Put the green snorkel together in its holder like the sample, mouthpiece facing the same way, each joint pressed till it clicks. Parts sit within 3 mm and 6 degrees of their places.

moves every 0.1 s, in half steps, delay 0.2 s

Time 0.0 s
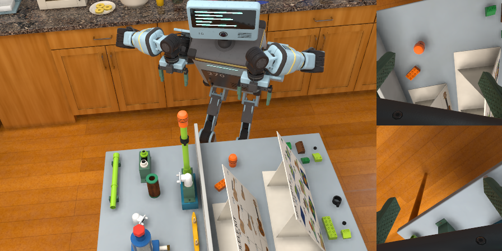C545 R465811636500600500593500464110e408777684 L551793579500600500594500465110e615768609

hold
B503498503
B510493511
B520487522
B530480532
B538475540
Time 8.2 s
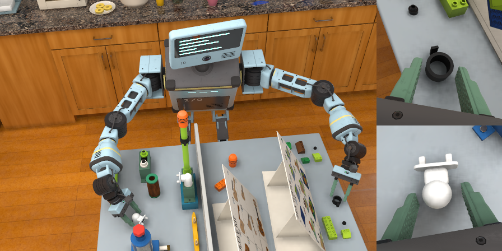C545 R425874489546587483465500406056e402819576 L635873506464568436413500549045e634818613

hold
hold
L500500500500500500497
L500500500500500500496
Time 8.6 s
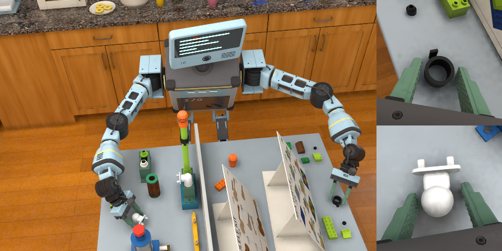C545 R425875489546587483465500406056e402819576 L635874505464568436413500549045e633819612

L500500500
L500500500500500500497
hold
L500500500500500500497
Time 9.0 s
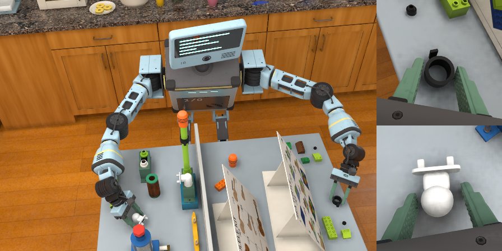C545 R425875489546587483465500406056e402819576 L635874505464568436413500549038e633819612

hold
L500500500500500500497
hold
hold
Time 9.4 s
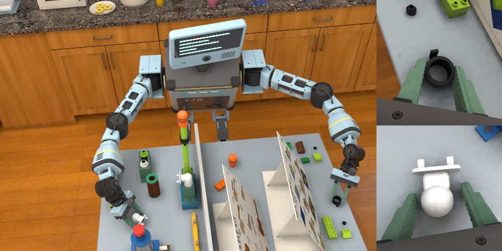C545 R425875489546587483465500406056e402819576 L635874505464568436413500549034e633819612

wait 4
R500500500500500500460
R500500500500500500460
R500500500500500500460
R500500500500500500460
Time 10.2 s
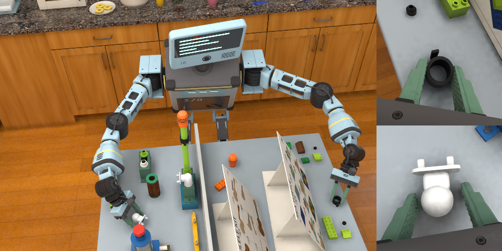C545 R425875489546587483465500406048e402819576 L635874505464568436413500549032e633819612

hold
hold
R500492500 L500488500
R500478500 L500464500
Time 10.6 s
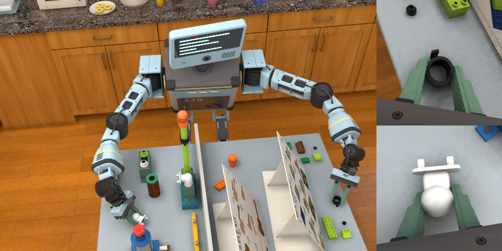C545 R425875489546587483465500406032e402819576 L635874505464568436413500549032e633819612

R500468500 L500446500
R500464500500502500500 L500442500
R500466500500504500500 L500456500
R500474502500506500500 L500480500
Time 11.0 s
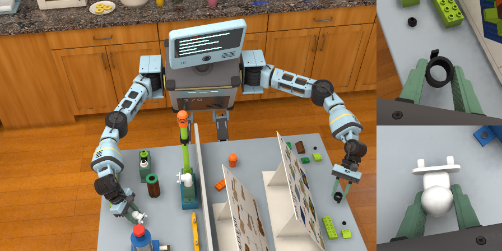C545 R425869489545587483465500406032e401816576 L635864505464568436413500549032e634815614

R499480504500512500500e475476511
R499482504500516500500 L500500500
R499482506500520500500
R496486507502526500500
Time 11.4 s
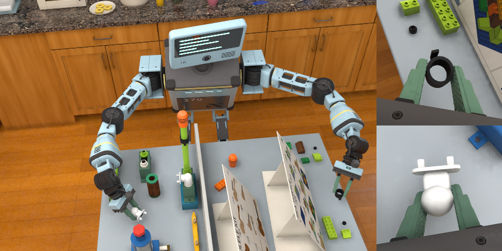C545 R425863490544587479457500410032e396811579 L635861505464568436413500549032e634813614

R496486509500532500500
R498488512500534500500
R497490514500536500500
R498492512500534500500
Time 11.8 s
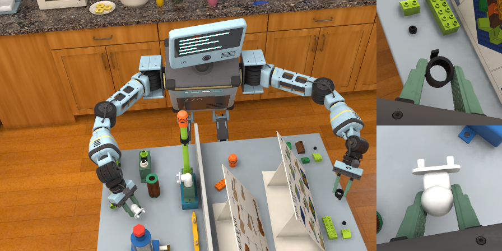C545 R425860492537588469435500424032e388807584 L635861505464568436413500549032e634813614

R496494511500532500500
R496494511500530500500
R495494513500530500500
R495494513502530500500
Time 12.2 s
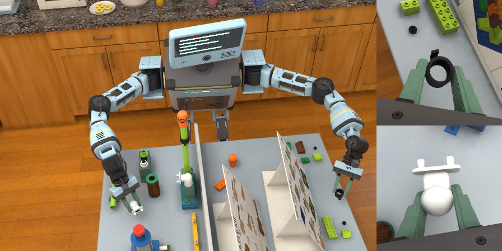C545 R424859495529587461421500439032e383802589 L635861505464568436413500549032e634813614

R497494516502530500500
R496492518500530500500
R494492519500530500500
R494494519500528500500e495474513
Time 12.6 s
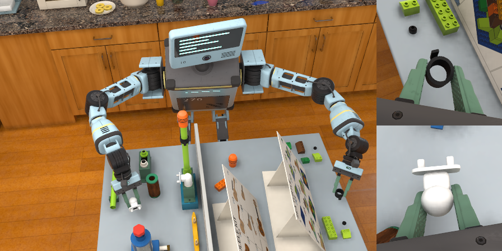C545 R423858498520588456409500459032e380798592 L635862505464568436413500549032e634813614

R496494522500528500500e496478511
R495492524500530500500e492492511
R493492525502530500500e489498512
R493492525500530500500e489498512
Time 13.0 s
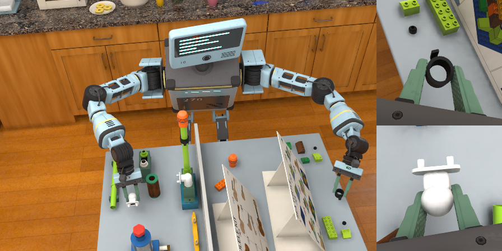C545 R422856503510588453402500480032e378794595 L635862505464568436413500549032e634814614

R495492525500530500500e490502510
R494492527500530500500e492500509
R494492529502530500500e494494509
R494492531502530500500
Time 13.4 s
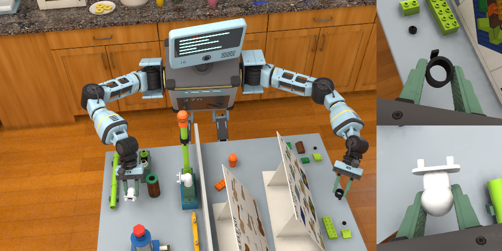C545 R420854510497588452400500505032e376794597 L635862505464568436413500549032e634814614

R494492531500530502500
R494494531500530502500e495506503
R494492531500530500500e496510501
R494492531500530498500
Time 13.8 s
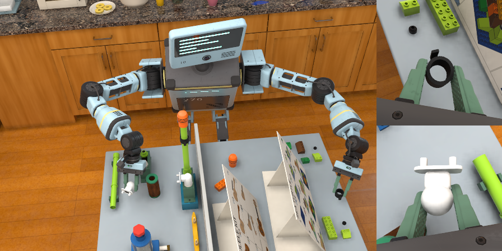C545 R419852516487587453403499525032e375793599 L635862505464568436413500549032e634813614

R496490530500530500500
R496490532502530500500
R496492532502530500500
R496492530500530500500
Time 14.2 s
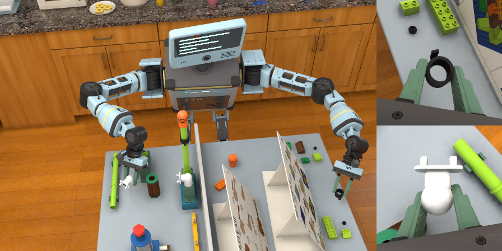C545 R417851522477588457411500546032e375792599 L635861505464568436413500549032e634813614

R498492530500530500500
R498492532500528500500
R498490530500528502500
R496490530500528500500e509486498
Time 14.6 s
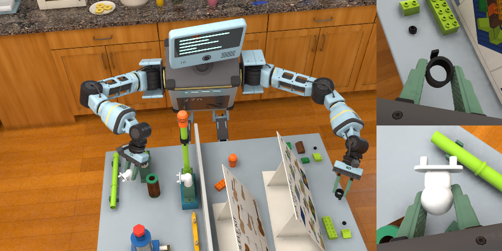C545 R416849529469588463424500565032e375791599 L635861505464568436413500549032e634813614

R498490530502528500500
R498490530502528500500
R500490529500528500500
R500490529500528500500
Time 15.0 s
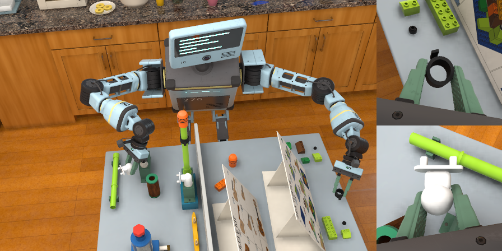C545 R415847536461588471440499580032e377788599 L635861505464568436413500549032e634813614

R500490531500528500500
R500490531500530502500
R500492531500530502500
R500490531502528500500
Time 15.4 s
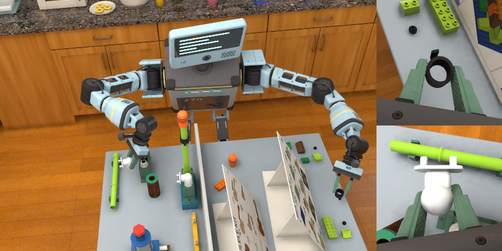C545 R415844542455587480459500591032e378787599 L635861505464568436413500549032e634813614

R498490528502526500500e506490499
R500492522500522500500e504488503
R501496516500514500500
R501498506500506500500
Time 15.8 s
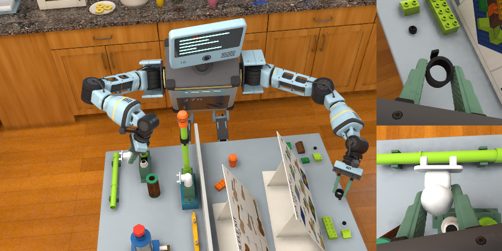C545 R415842548452587489477500597032e379785599 L635861505464568436413500549032e634814614

hold
R500500500
hold
R512506502500498500500
R534514505500494498500
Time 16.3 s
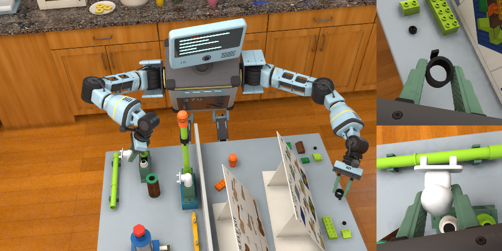C545 R415842549452587491480500598032e379785599 L635861505464568436413500549032e634814614

R547520508500490498500
R549520508500490498500
R542516506500492498500
R528510504500494498500
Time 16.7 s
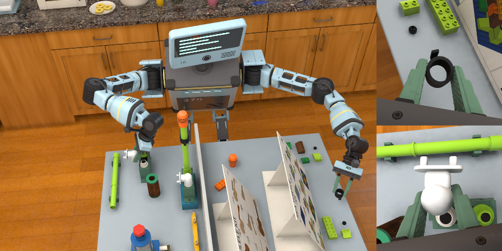C545 R422845551453588488475500597032e383785595 L635862505464568436413500549032e634814614

R516510503500496498500
R506514501
R500516500
R500514500
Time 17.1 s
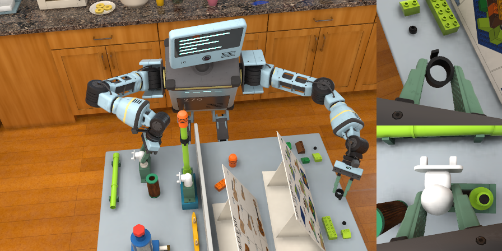C545 R428848552455588487471500596032e384786593 L635861505464568436413500549032e634814614

R500510500
R500512500
R500510500
hold
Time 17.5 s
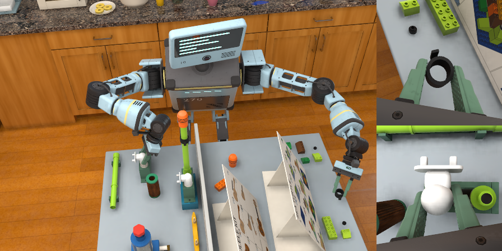C545 R428851552455588487471500596032e384787592 L635861505464568436413500549032e634813614

R500502500
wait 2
R500514500e502498498
R500526500
R500530500
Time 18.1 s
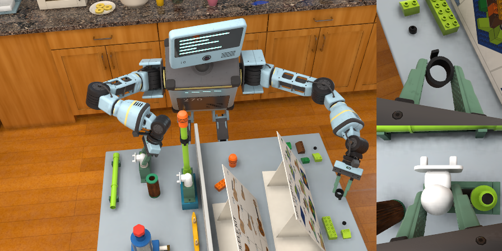C545 R428852552455588487471500596032e385787592 L635861505464568436413500549032e634813614

R498532500
R498536500
R500534500
R498536500
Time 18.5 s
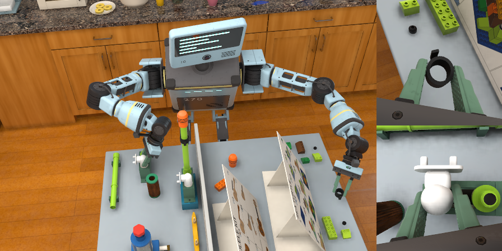C545 R428855552454588486471500596032e385788591 L635861506464568436413500549032e634813614

hold
hold
R498520500
R498506500503500496519
R500502500
